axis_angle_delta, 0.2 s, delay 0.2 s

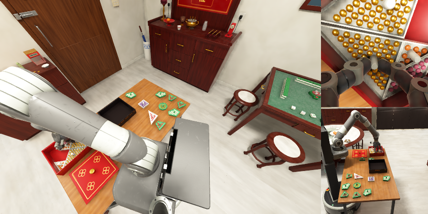R 613 -23 55, 9 3 -100, 84 53 9, 7, tips 0 -17 175, 30 94 176, 0 13 178, -30 94 176. Base. Head -76 53. Camera -42 85 811, 15 -58 -80, -97 -25 0

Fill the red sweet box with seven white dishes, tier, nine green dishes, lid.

position: 0.0 0.0 -0.3; gripper: 0.8; thumb: 0.0 -0.2 0.0; index: 0.0 0.0 0.0; middle: 0.0 0.2 0.0; ring: 0.0 0.0 0.0
